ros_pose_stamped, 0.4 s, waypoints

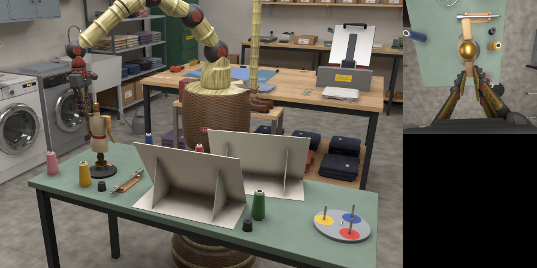R 541 -465 291, 1 7 -100, 100 -8 1, 19. Base. Camera 1934 559 805, -89 -30 -35, -32 95 1
pose: {position: {x: 0.5407, y: -0.4649, z: 0.2907}, orientation: {x: -0.735, y: -0.678, z: -0.027, w: 0.021}}
gripper: {position: 0.0190}
base: {forward: 0.0000, left: 0.0000, turn_left: 0.000}

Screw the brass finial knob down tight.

pose: {position: {x: 0.5435, y: -0.4631, z: 0.2929}, orientation: {x: -0.713, y: -0.701, z: -0.001, w: 0.001}}
gripper: {position: 0.0094}
base: {forward: 0.0001, left: 0.0001, turn_left: 0.000}
